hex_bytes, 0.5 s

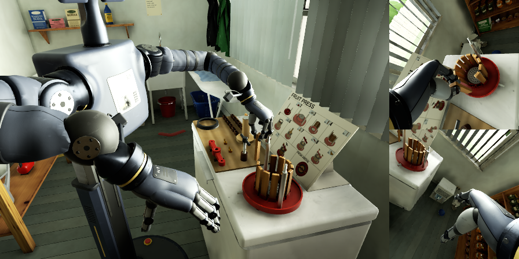R -44 341 301, 0 100 0, 99 0 16, 96, tips 15 -12 123, 21 106 124, 4 106 125, -13 107 122, -28 104 102. L 220 442 770, 0 100 0, -81 0 59, 5, tips 14 -35 125, 23 -54 126, 6 -56 125, -10 -43 56, -22 -42 51. Base. Camera 667, -2 46 89, 100 5 0

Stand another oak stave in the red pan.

8008008008008008000008008008008008008008008008008008008008008008009386FDAAD81B802904FFF800800800800800800800800800800800800800800800800800800
